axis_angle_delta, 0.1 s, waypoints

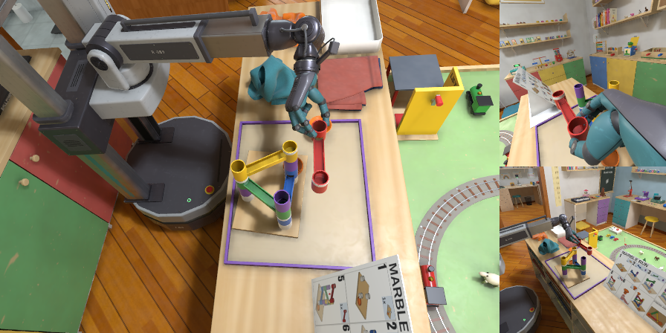R 669 -353 986, 46 -57 -68, -78 -63 0, 31, tips 15 22 122, 24 69 123, 6 69 123, -8 28 64, -17 31 56. Base. Camera 607 -832 1662, -13 48 -87, 99 3 -14

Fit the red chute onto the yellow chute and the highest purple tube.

position: -4.4 -2.1 4.8; rotation: -0.32 -0.07 -0.95 4.2; gripper: 1.7; thumb: 0.2 2.0 -0.6; index: -0.2 -1.2 -0.3; middle: 0.0 -1.1 -0.4; ring: -0.1 0.1 -0.2; little: 0.0 0.0 0.0
base: 0.0 0.1 0.0
